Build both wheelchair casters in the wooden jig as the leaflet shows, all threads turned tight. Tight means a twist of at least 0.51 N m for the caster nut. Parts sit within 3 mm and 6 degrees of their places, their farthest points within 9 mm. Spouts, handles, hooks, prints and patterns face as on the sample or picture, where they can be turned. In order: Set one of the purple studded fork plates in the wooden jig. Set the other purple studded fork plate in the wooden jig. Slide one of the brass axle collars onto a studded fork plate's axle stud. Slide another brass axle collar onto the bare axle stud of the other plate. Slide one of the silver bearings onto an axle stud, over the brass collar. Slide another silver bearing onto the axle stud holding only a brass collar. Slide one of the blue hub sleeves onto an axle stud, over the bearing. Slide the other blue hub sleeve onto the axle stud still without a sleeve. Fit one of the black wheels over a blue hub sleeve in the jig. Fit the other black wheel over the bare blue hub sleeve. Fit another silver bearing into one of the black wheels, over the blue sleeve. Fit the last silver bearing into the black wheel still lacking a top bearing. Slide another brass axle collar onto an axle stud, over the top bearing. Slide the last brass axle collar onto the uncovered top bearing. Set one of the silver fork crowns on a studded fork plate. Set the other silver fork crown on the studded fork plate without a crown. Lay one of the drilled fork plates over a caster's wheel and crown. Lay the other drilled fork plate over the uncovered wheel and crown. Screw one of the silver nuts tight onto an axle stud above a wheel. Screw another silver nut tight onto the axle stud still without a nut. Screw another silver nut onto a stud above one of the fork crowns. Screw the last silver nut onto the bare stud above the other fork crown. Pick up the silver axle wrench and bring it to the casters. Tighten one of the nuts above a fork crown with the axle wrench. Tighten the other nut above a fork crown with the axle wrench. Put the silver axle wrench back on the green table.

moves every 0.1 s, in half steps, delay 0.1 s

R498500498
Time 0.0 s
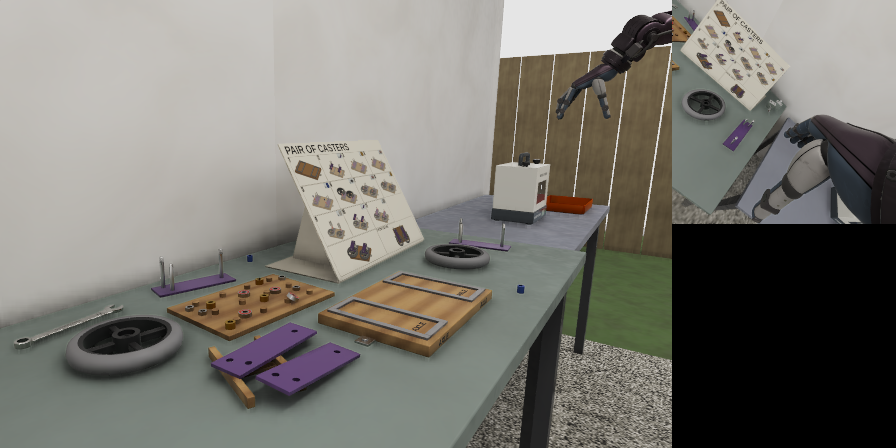C512 R650492529500600500417500556080t513490603i518589604m503590605r489590602l476588586e735434508

Rm500499500
Ri498500500m500484499r500491501l500498501
Ri496500500m500463488r500464495l502480506
Ri496500500m501452468r502446473l505455497
Ri497500500m502463463r502456456l506448473
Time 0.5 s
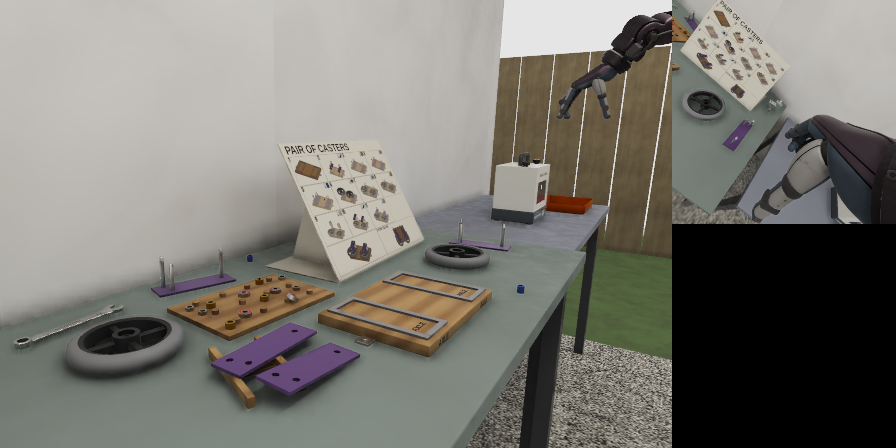C512 R650492529500600500417500556074t513490603i515589604m503563600r489567602l477576590e735434508

Rm502483472r502478462l504466460
hold
Rm500499494r500500495l500500487
Rm500500496r500500498l501500498
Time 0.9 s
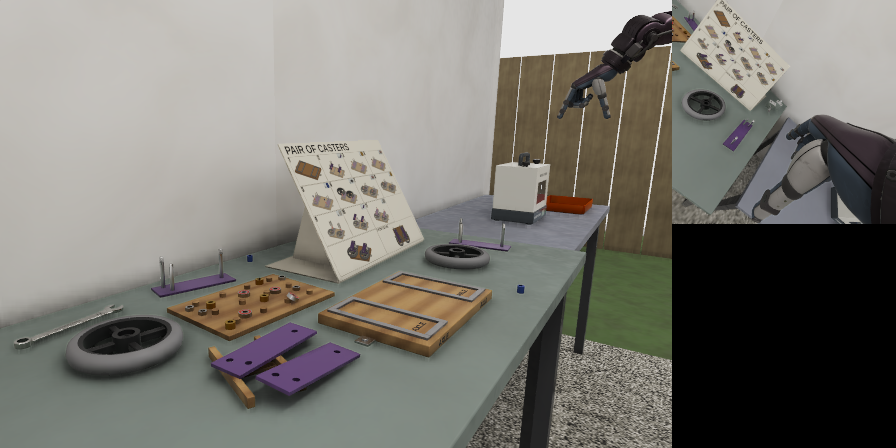C512 R650492529500600500417500556060t513489603i513589604m505536566r491533559l482533553e735434508

Rr500501496l500500498 B504501503
Rr500500498 B515505511
Rr500500498 B529509522
Rr500500499 B541514532
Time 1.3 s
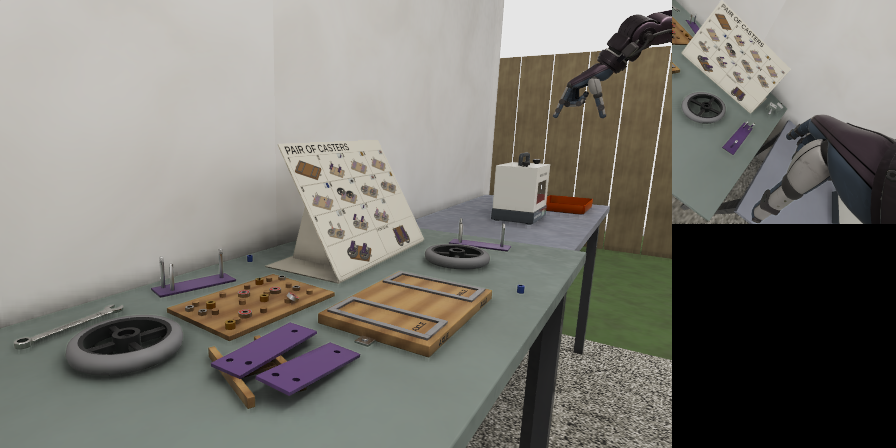C512 R642492530499600500415499553061t513489603i513589604m505537563r491533556l482533551e725434513

B549517539
B555519542
B554519542
B550517539
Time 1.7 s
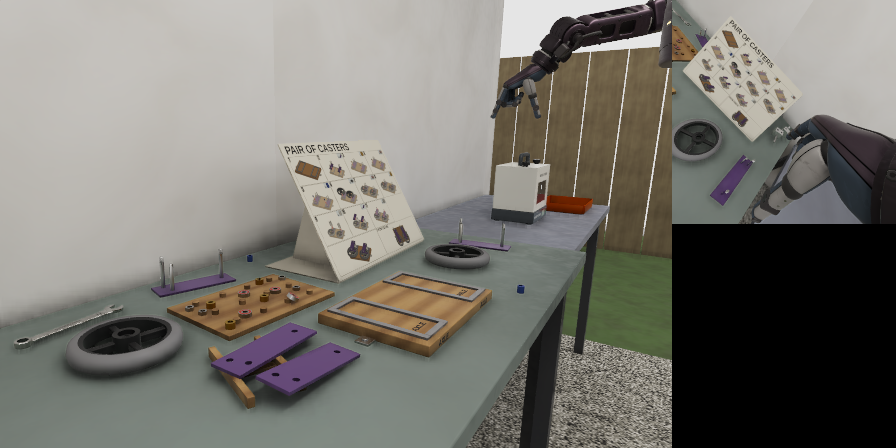C512 R605492531500600500410500544061t513489603i513589604m505537563r491533556l482533550e698435521

B541514533
B530510524
B516505512
hold
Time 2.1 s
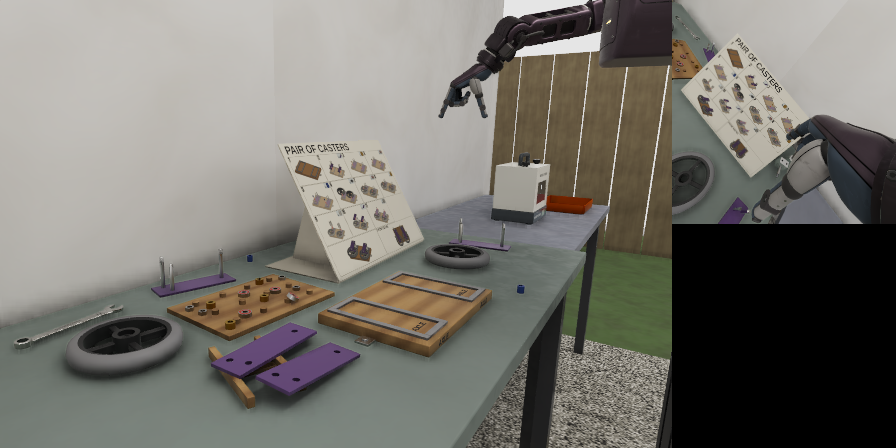C512 R577492529500600500406501535061t513489603i513589604m505537563r491533556l482533550e668434527

hold
hold
hold
hold
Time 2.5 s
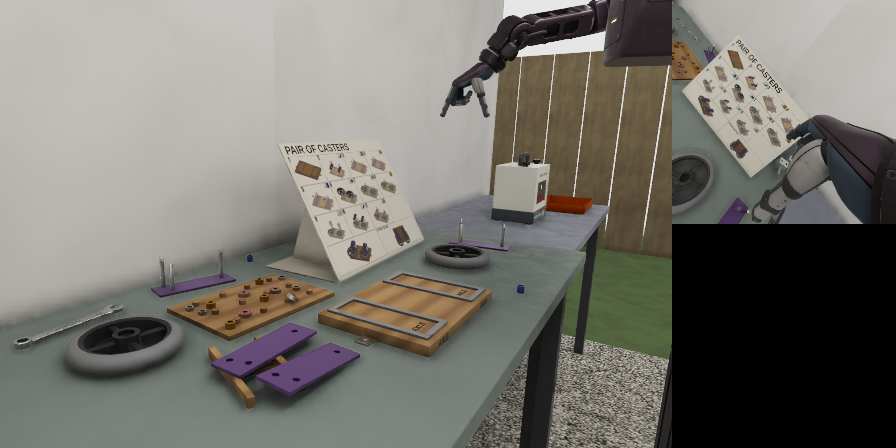C512 R579492529500600500406500535061t513489603i513589604m505537563r491533556l482533550e666434528

hold
hold
hold
R504510500500508500500t500505501i500495501
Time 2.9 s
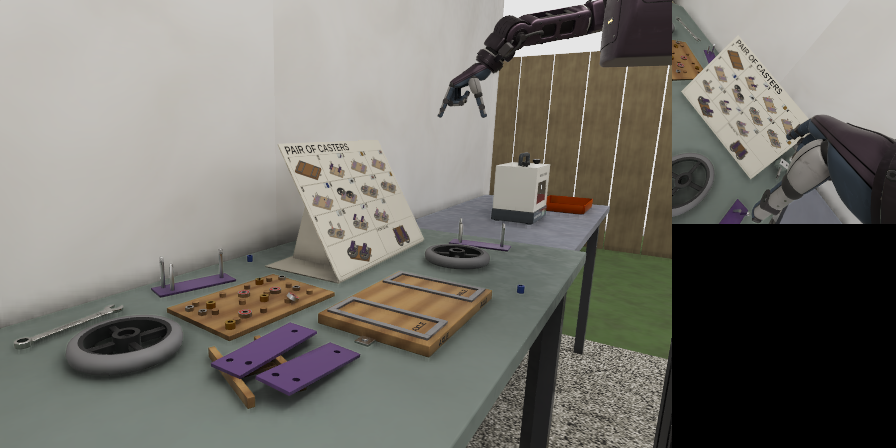C512 R578492529500600500406500535061t513489603i513589604m505537563r491533556l482533550e666434528

R506524503500518500500t500510499i499489497
R513544509498534500500t500510497i500492498
R519558512498548502500i500493494
R523570514498556502500t500505496i500498498
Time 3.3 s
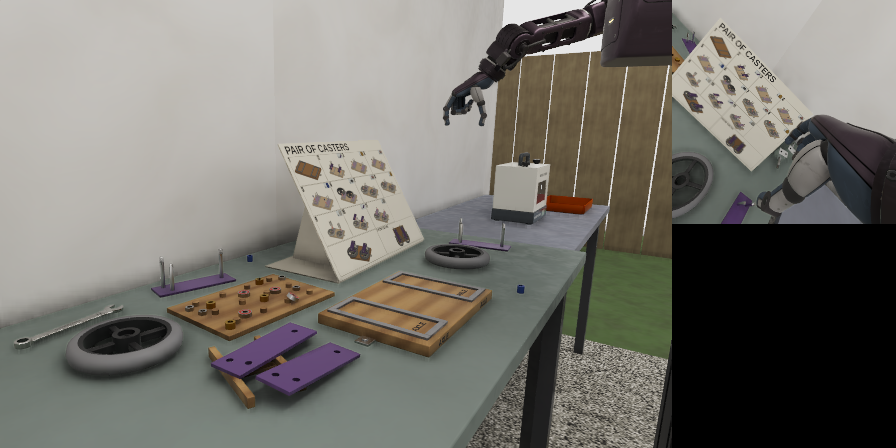C512 R580499530500600499414500551045t513500602i513579602m505537563r491533556l482533550e665435528

R524576516498560502500t500511500i500489499m500500499r500501499l500500499
R524576518498562502500t500501498i500499498m500500499r500501500
R526578516498562502500t500505499i500495499
R526576516500562502500t501512498i501490499m500500498r500500498l501501498
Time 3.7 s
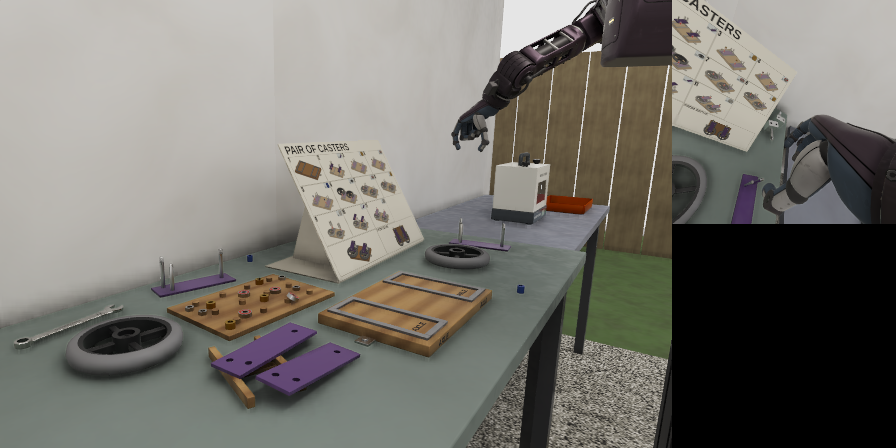C512 R586514534497600498443500582036t513506600i513572600m505537562r492534555l482533550e660438531

R526576516500562502500t500497498i500503499m500500501r500499500l501500500
R526576518500562502500m500500501
R526576516500562504500r500500501l500500501
R526578516500562504500l500500501
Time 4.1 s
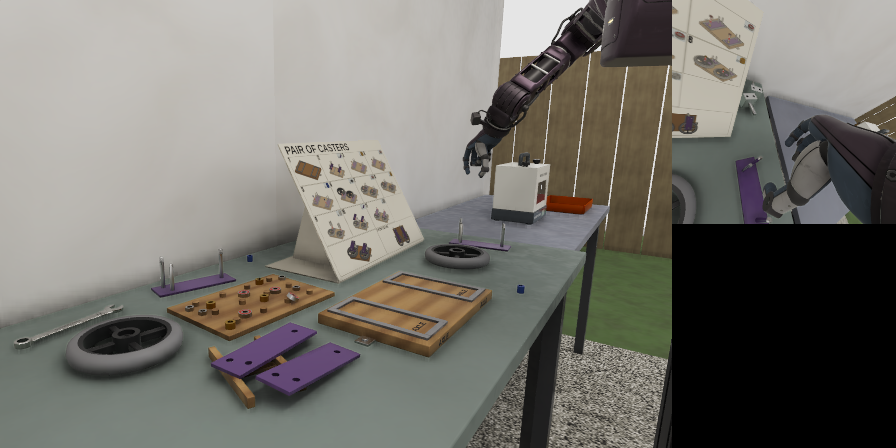C512 R591531538495600499483500599037t513505598i513574599m505537562r492533555l482533549e649445534

R526576516500562502500
R526574516500560502500t499500500e444540501
R524572516500558502500
R521562514502552502500
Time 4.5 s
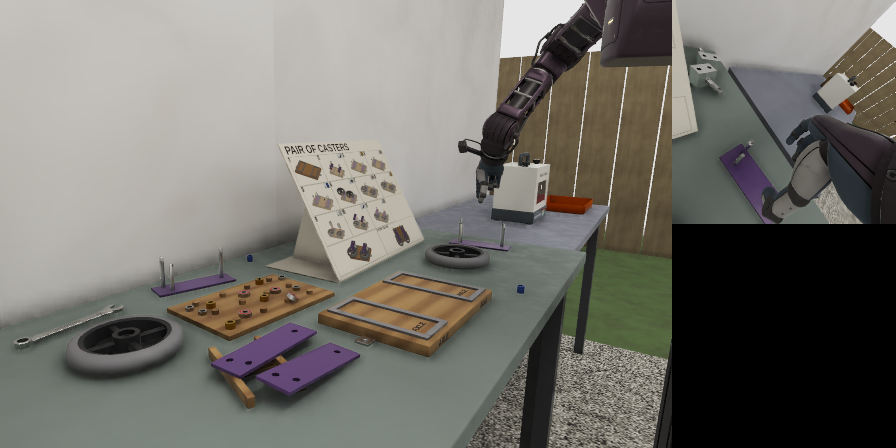C512 R597547542493600502526500596040t513503598i513575598m505537562r492534555l482533550e638454535

R517550509502542502500
R510528503500524502500
R504510500t501500500
R500500498500502500500
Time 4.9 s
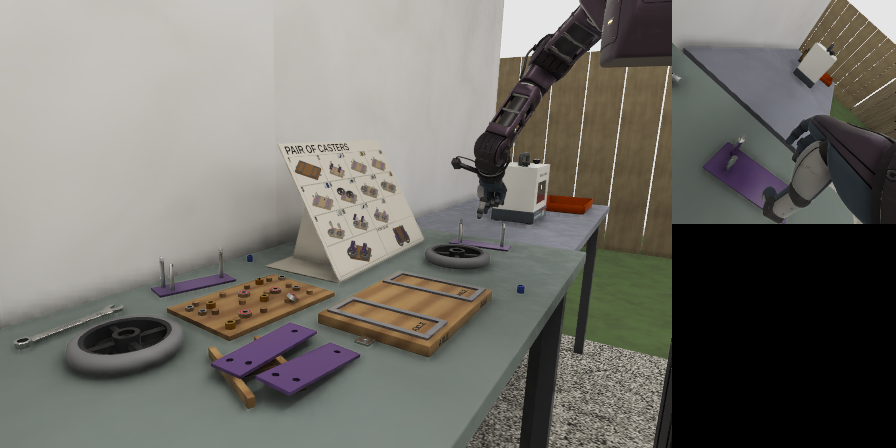C512 R600556544492600504549500587040t512503598i513575598m505537562r492534555l482533550e631460534

hold
hold
R498502498
R496508498
R494516499
